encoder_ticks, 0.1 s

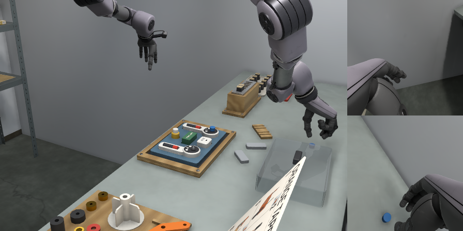R joints -35 34 76 -12 -46 113, 143 -617 59, 0 1 -100, 10 -100 -1, 28, tips 15 26 124, 22 69 126, 5 69 125, -11 40 66, -27 38 59. L joints 38 -17 32 150 37 -155, 622 -33 134, 0 0 -100, -100 0 0, 96, tips 15 12 123, 26 -105 124, 5 -106 125, -16 -106 122, -40 -102 103. Torso joints 737. Base. Camera -933 -231 569, 92 6 -40, 7 -100 1
1645,2434,2918,1912,1529,3329,28,15,26,124,22,69,126,5,69,125,-11,40,66,-27,38,59,2479,1852,2415,3760,2467,280,96,15,12,123,26,-105,124,5,-106,125,-16,-106,122,-40,-102,103,737,0,0,2048

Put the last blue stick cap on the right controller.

1667,2422,2899,1906,1532,3317,28,15,26,124,22,69,126,5,68,125,-11,40,65,-27,38,59,2479,1853,2415,3761,2467,280,96,15,12,123,26,-105,124,5,-106,125,-16,-106,122,-40,-102,103,737,0,0,2048
